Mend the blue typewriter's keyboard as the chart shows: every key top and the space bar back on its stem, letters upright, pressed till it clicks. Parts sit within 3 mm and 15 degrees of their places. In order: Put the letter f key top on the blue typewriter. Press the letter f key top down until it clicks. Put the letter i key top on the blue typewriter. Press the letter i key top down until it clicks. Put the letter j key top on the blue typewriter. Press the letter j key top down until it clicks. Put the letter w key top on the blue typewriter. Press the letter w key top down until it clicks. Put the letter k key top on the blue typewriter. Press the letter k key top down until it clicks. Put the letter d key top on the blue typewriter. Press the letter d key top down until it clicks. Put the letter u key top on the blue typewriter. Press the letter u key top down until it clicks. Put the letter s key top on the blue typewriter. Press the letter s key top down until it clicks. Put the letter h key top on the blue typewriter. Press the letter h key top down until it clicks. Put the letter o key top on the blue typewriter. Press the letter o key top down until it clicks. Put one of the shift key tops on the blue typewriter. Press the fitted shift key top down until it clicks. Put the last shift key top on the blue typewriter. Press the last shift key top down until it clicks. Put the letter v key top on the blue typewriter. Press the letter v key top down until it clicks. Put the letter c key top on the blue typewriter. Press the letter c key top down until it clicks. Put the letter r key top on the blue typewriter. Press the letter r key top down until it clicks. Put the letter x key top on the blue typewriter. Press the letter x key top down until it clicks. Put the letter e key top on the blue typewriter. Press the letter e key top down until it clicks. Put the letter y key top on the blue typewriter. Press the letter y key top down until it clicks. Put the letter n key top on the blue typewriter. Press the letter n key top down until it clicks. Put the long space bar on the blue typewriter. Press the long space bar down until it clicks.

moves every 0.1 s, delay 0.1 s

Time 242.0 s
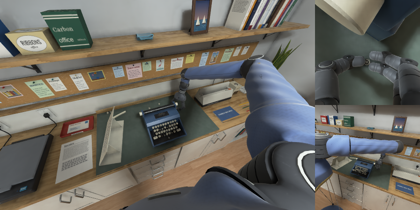C545 R546703440483597480423500564008t500483658i515513659m485514660e618566380 E480545

R499491499
R499485499t500503499m500497499
R500481498i500499500m500496499
R500481498e499491501
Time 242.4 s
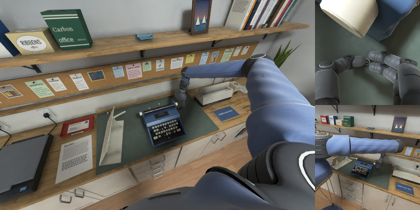C545 R546698440483597480423500564007t500484658i515512659m485515661e620564379 E480545

R499483499i500499500
R499489500m500495498
Rm500496498
R500498499t500502499i500500501
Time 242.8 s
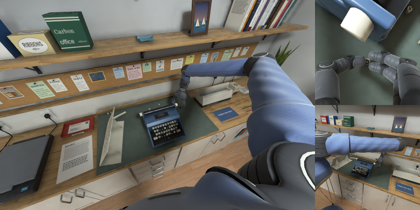C545 R546696440483597480423500564006t500484658i515511659m485514661e620563379 E480545

Rt500501499m500497498
R499499500500502500500i500501501
R500502507500513500500
R501506515500525500500t500501500
R503510518500531500500m500498499
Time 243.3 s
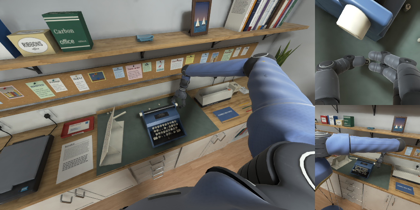C545 R546697443481597482431500573007t500484658i515511660m485514661e622566378 E480545

R502511518500531500500
R501513513500523500500e500513498
R499513507501513500500e497510501
R498508502
